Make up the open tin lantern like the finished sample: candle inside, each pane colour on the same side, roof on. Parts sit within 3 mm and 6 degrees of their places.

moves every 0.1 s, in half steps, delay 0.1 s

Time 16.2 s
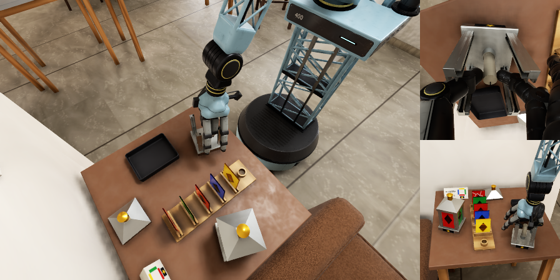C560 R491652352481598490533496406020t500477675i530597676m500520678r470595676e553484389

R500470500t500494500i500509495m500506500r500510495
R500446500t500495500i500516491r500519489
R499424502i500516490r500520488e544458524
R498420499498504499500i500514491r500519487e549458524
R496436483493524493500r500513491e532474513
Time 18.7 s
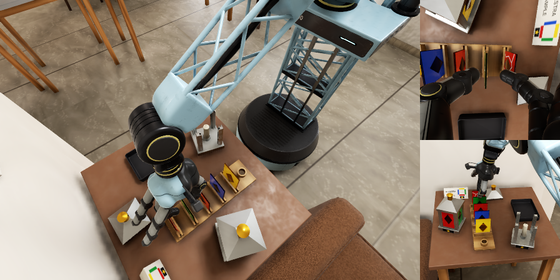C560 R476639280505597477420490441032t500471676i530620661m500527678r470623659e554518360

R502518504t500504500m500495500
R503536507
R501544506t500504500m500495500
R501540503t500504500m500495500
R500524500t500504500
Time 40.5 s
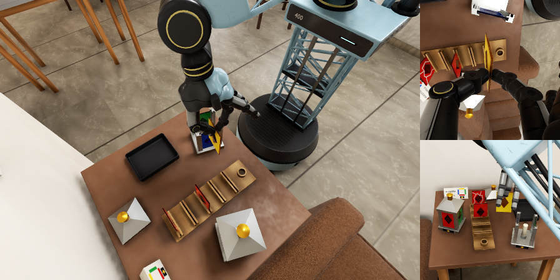C560 R497610327516598490589490545000t500487676i530611667m500509679r470611668e593502354

R439490584503510502500e457500511
R444496580503512502500e456504510
R454506565504512500500e463508505
R466514545504512500500e474514500
R483512523
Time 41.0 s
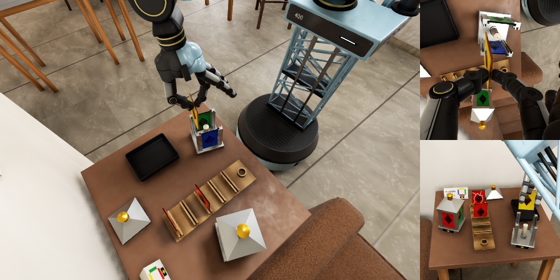C560 R482609346515599491593490536000t500487676i530611667m500509679r470611668e582501357

R495506508
hold
hold
R501510498502502501500
R502520501
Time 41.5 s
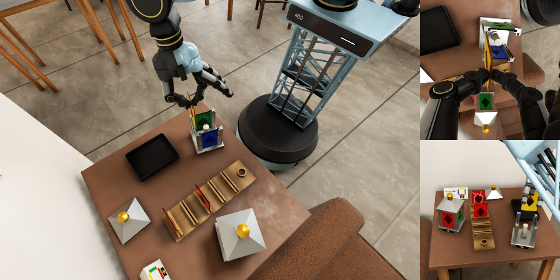C560 R481611348514599492593490534000t500487676i530611667m500509679r470611668e580502357

R501522498
R500516496
R502512494
R503510495
R502508497
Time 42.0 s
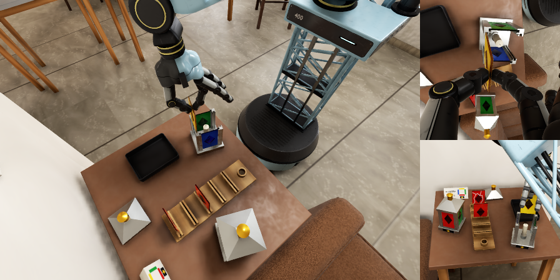C560 R481616347514599492594490533000t500487676i530611667m500509679r470611668e579505356

R500508500
R498514506497500498500
R495520511490500496500
R493528515488500497500
R494534513488500497500e471508505
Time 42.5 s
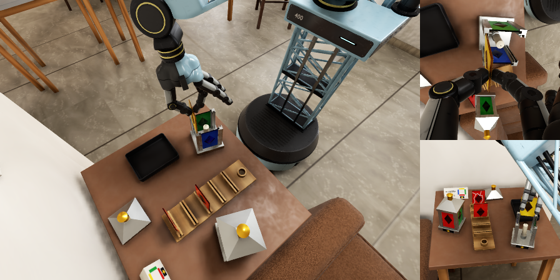C560 R481620348515598489593489534000t500487676i530611667m500509679r470611668e577505356

R497552508
R498566503
R499574502501500498500
R498572499500500496500
R498562499502500494500e473546487
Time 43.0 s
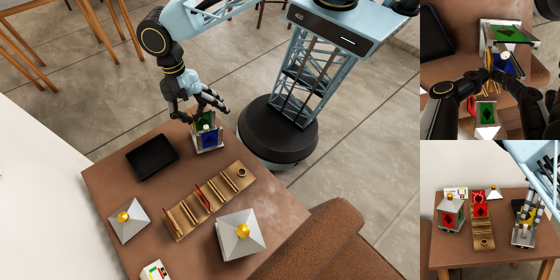C560 R480635350518597485593488534000t500487676i530611667m500509679r470611668e570511355

R497546501502500494500
R497528501
R499516502
R499506502
hold
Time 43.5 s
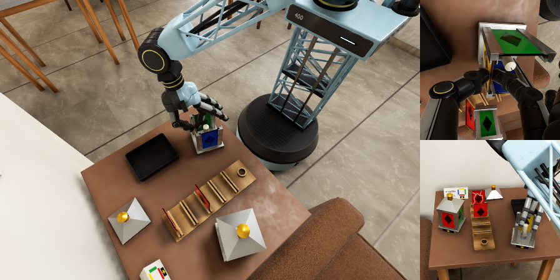C560 R480644350521597486593485534000t500488676i530611667m500510679r470611668e565519353

hold
Rt500502499m500494498
R499498502t500501500m500498499
R499496502t500499500m500501500
R499490502
R500470500t500499500m500501500
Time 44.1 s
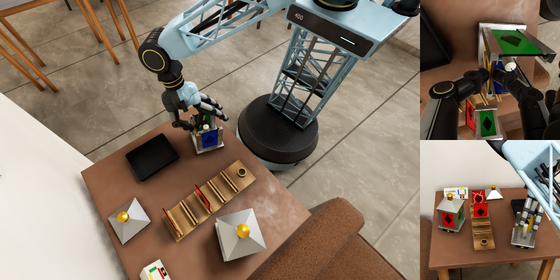C560 R480644350521597486593485534001t500487676i530611667m500511679r470611668e565519353

R500448493t500498500
R504444464500492500500t500496500m500503500e523480501
R508456432499482502500t500493500i500506496m500506499r500506496e527494491
R512478403499480502500i500510493m500507499r500510493e527508484
R512492392499484502500i500511492m500505499r500511491e519518481
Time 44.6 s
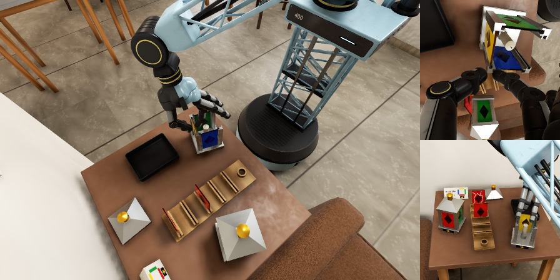C560 R481633340521597487590486542009t500482676i530614666m500515679r470613666e569514354

R512502389499488502500i500508494r500508493e516528479
R513504387498490503500i500504496r500505495e513530480
R512508389498490503500e507534481
R511508390496490502500i500502498r500502498e502538482
R511514390497488501500
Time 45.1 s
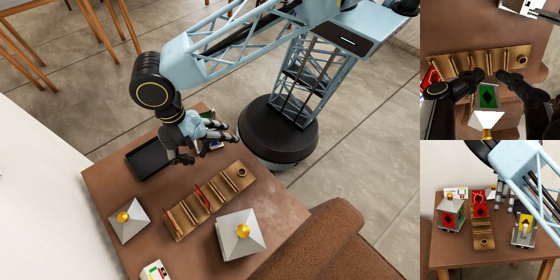C560 R484633311521597489585488551016t500479676i530623658m500519678r470623658e573522349

R511516393496486502500
R510522414496484502500
R507526440496484502500
R502520471496490502500
R499508490
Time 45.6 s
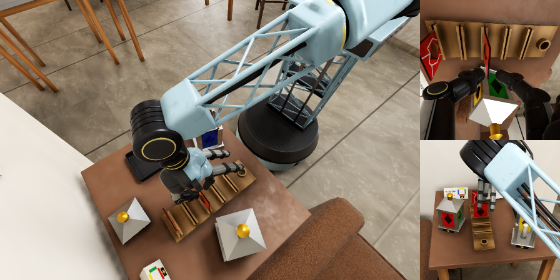C560 R488639289521597491578489562016t500479676i530625657m500519678r470624657e571533345

hold
hold
R502516504
R505532508
R505540508e503520492
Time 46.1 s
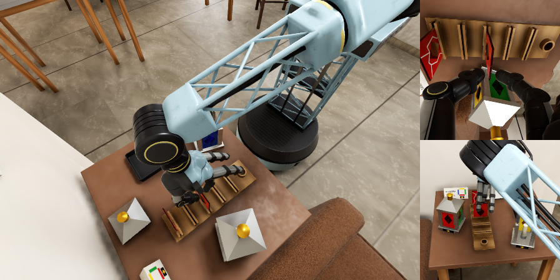C560 R488641289520597490578490562016t500479676i530625657m500519678r470624657e571534345

R501536503e500522493
R502522501e499514494
R499508502
hold
hold
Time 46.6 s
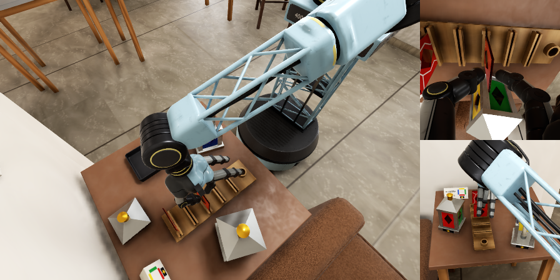C560 R488647290520597490578490562016t500479676i530625657m500519678r470624657e571537344

Rt500503500m500498500
Rt500506500m500495500
hold
Rt500506500m500495500
Rt500506500m500495500
Rt500506500m500495500
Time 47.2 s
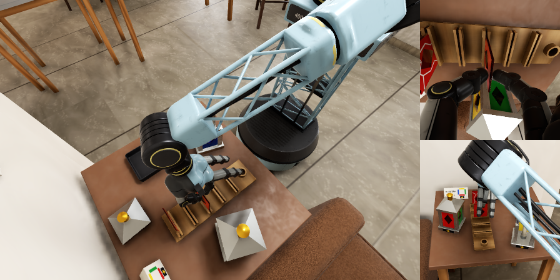C560 R488647290520597490578490562005t500486676i530625657m500514678r470624657e571537344

R500496500m500495500
R500476500t500502499m500498499
R501450503500502500500t500503498i500496504m500495497r500497503
R502422508502506501500i500493506r500495504
R505408518502510501500t500505498i500493506m500493498r500494505e525446509
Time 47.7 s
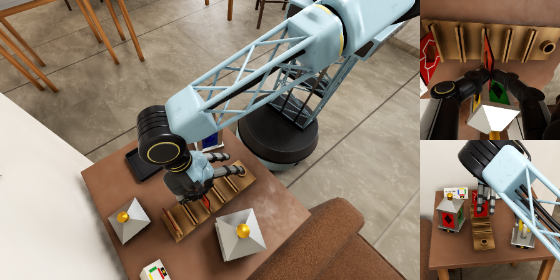C560 R488641290520597489578490561000t500488676i530623658m500511678r470623658e572534344

R508406536503512502500r500493506e536438511
R512416555504514500500i500495504e541434514
R515430573504512500500i500495503m500494498r500494505
R517442585504512500500
R519456593504510500500i500497502r500496502
